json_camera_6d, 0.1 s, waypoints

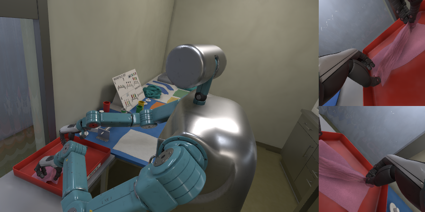R -488 197 964, -34 84 42, -93 -37 -2, 0, tips 14 39 125, 22 50 125, 4 49 127. L -475 304 802, -27 87 42, 95 31 -2, 37, tips 15 -21 124, 21 -73 125, 4 -73 125. Base. Camera 724, 17 -89 -41
{"right": {"position": [-0.488, 0.197, 0.964], "rotation": [-0.136, 0.394, -0.909, -0.929, -0.369, -0.021], "gripper": 0.000, "thumb": [0.014, 0.039, 0.125], "index": [0.022, 0.050, 0.125], "middle": [0.004, 0.049, 0.127]}, "left": {"position": [-0.475, 0.304, 0.802], "rotation": [0.148, -0.394, 0.907, 0.951, 0.308, -0.022], "gripper": 0.037, "thumb": [0.015, -0.021, 0.124], "index": [0.021, -0.073, 0.125], "middle": [0.004, -0.073, 0.125]}, "base": [0.000, 0.000, 0.000]}

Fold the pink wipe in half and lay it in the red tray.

{"right": {"position": [-0.488, 0.197, 0.963], "rotation": [-0.135, 0.392, -0.910, -0.926, -0.376, -0.024], "gripper": 0.000, "thumb": [0.020, 0.075, 0.108], "index": [0.019, 0.030, 0.115], "middle": [0.005, 0.036, 0.119]}, "left": {"position": [-0.468, 0.288, 0.790], "rotation": [0.136, -0.392, 0.910, 0.951, 0.310, -0.009], "gripper": 0.037, "thumb": [0.015, -0.020, 0.124], "index": [0.021, -0.073, 0.125], "middle": [0.005, -0.073, 0.125]}, "base": [0.000, 0.000, 0.000]}
